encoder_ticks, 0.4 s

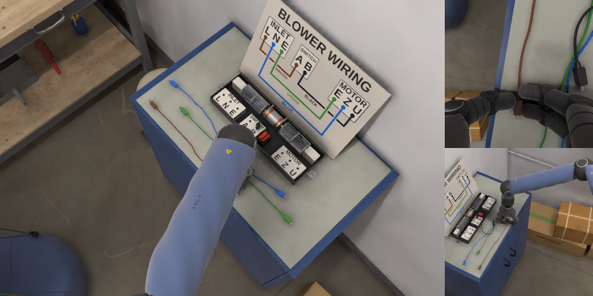R joints 79 54 -103 76 -68 -1 114, 803 -551 2, 0 0 -100, 100 -1 0, 5, tips 0 -16 158, 15 9 159, -15 14 160. Torso joints 901. Base. Camera 536 -736 1184, 28 23 -93, 64 -77 0
2952,2660,875,2913,1279,2031,3340,5,0,-16,158,15,9,159,-15,14,160,901,0,0,2048

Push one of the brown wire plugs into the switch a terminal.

2952,2660,874,2913,1279,2031,3340,0,0,-10,156,15,5,158,-15,9,158,901,0,0,2048
